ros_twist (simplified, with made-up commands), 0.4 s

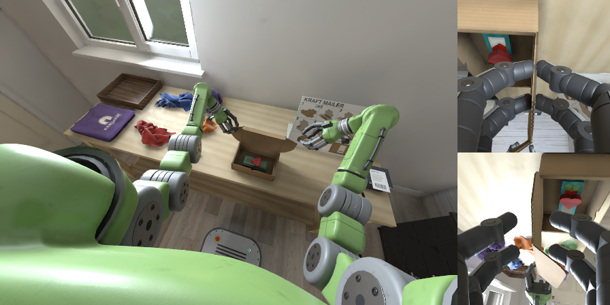R 619 -192 1059, 16 53 -83, -99 7 -14, 29, tips 18 -22 146, 18 23 146, -18 22 146, -18 -23 146. L 640 157 978, 0 -61 -79, 100 0 0, 0, tips 19 7 142, 18 -5 142, -18 -6 143, -18 6 143. Base. Head 17 57. Camera 103 20 1618, 51 16 -84, 30 -95 0

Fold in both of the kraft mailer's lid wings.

right_twist: {linear: {x: 0.047, y: 0.002, z: -0.088}, angular: {x: 0.22, y: 0.29, z: 0.19}}
right_gripper: {position: 0.029}
right_thumb: {thumb_x: 0.000, thumb_y: 0.000, thumb_z: 0.000}
right_index: {index_x: 0.000, index_y: 0.000, index_z: 0.000}
right_middle: {middle_x: 0.000, middle_y: 0.000, middle_z: 0.000}
right_ring: {ring_x: 0.000, ring_y: 0.000, ring_z: 0.000}
left_twist: {linear: {x: 0.000, y: -0.001, z: 0.000}, angular: {x: 0.00, y: 0.00, z: 0.00}}
left_gripper: {position: 0.000}
left_thumb: {thumb_x: 0.000, thumb_y: 0.000, thumb_z: 0.000}
left_index: {index_x: 0.000, index_y: 0.000, index_z: 0.000}
left_middle: {middle_x: 0.000, middle_y: 0.000, middle_z: 0.000}
left_ring: {ring_x: 0.000, ring_y: 0.000, ring_z: 0.000}
cmd_vel: {linear: {x: 0.000, y: 0.000}, angular: {z: 0.000}}
head: {pan: 0.00, tilt: 0.00}
